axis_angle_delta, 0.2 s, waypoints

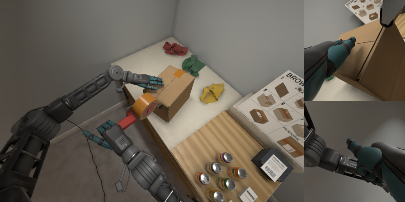R 305 222 1136, 31 78 -54, 52 34 79, 0, tips 66 95 79, 22 42 72, 5 40 70, -11 41 71. L 614 103 990, 10 -28 -96, -31 90 -29, 22, tips 55 -104 75, 28 -141 99, -5 -140 114, -17 -139 104. Base. Head 10 62. Camera 223 11 1597, 46 8 -88, 17 -98 0

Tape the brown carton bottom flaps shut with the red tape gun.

right position: 2.8 -1.3 3.4; rotation: 0.29 0.96 0.00 2.2; thumb: -0.1 0.0 0.0; index: 0.0 0.0 -0.4; middle: 0.0 0.2 -0.5; ring: 0.0 0.2 -0.5
left position: 0.6 0.6 0.2; rotation: 0.60 0.44 -0.67 1.5; gripper: 2.1; thumb: 0.0 0.0 0.0; index: 0.0 -0.2 -0.2; middle: 0.1 0.4 0.4; ring: 0.0 -0.5 -0.7
